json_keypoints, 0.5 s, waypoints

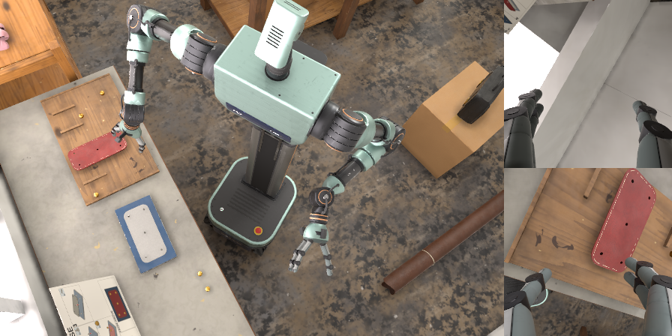R 267 -489 957, 17 -21 -96, -4 -98 21, 107, tips 0 -63 146, 12 61 147, -12 61 147. L 386 370 1171, 90 36 -23, -43 78 -45, 126, tips 0 75 145, 12 -74 147, -12 -74 147. Base. Camera 697 218 2539, -35 -13 -93, -50 86 7
{"right": {"points": [247.5, -463.0, 1072.8, 270.0, -426.7, 944.0, 264.9, -550.4, 970.5], "thumb": [0.0, -62.5, 145.7], "index": [11.5, 61.3, 146.7], "middle": [-11.5, 61.1, 146.7]}, "left": {"points": [278.1, 326.2, 1198.5, 354.9, 427.1, 1138.1, 417.8, 312.8, 1203.8], "thumb": [0.0, 75.1, 145.4], "index": [11.5, -74.1, 146.5], "middle": [-11.5, -74.1, 146.5]}, "base": [0.0, 0.0, 0.000]}

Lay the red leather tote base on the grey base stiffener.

{"right": {"points": [314.4, -561.2, 1062.3, 366.9, -531.0, 940.7, 302.3, -639.9, 952.3], "thumb": [0.0, -62.6, 145.8], "index": [11.5, 61.8, 146.6], "middle": [-11.5, 61.5, 146.7]}, "left": {"points": [277.2, 326.1, 1198.7, 354.0, 427.0, 1138.3, 416.9, 312.7, 1204.1]}}
